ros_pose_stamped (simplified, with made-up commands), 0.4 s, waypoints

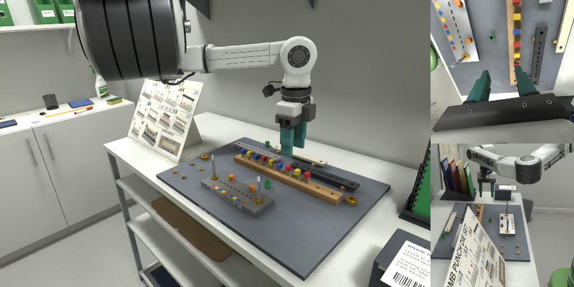R 712 18 149, -1 0 -100, 100 8 0, 50. Base. Camera 169 -333 443, 58 71 -40, 75 -66 -7
pose: {position: {x: 0.7123, y: 0.0183, z: 0.1492}, orientation: {x: -0.677, y: -0.736, z: 0.001, w: 0.003}}
gripper: {position: 0.0503}
base: {forward: 0.0000, left: 0.0000, turn_left: 0.000}

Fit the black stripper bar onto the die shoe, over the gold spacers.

pose: {position: {x: 0.8275, y: 0.0037, z: 0.0700}, orientation: {x: -0.709, y: -0.705, z: -0.001, w: -0.001}}
